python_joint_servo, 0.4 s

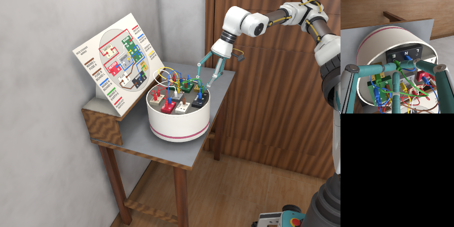R joints 141 76 -112 136 99 -67 9, 554 -225 941, 36 32 -88, 54 70 47, 12, tips 0 -9 197, 13 6 198, -14 5 198. Torso joints 197. Base. Camera 339 714 1553, 29 -73 -61, -94 -32 -7
arm.servo_j([2.452, 1.318, -1.952, 2.374, 1.722, -1.174, 0.165])
arm.gripper.move(0.012)
arm.move_thumb(0.000, -0.009, 0.197)
arm.move_index(0.013, 0.006, 0.198)
arm.move_middle(-0.014, 0.005, 0.198)
torso.move(0.197)
base.move(0.000, 0.000, 0.000)

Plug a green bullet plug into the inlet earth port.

arm.servo_j([2.496, 1.092, -1.951, 2.180, 1.937, -1.362, 0.118])
arm.move_thumb(0.000, -0.012, 0.198)
arm.move_index(0.009, 0.005, 0.198)
arm.move_middle(-0.010, 0.005, 0.197)
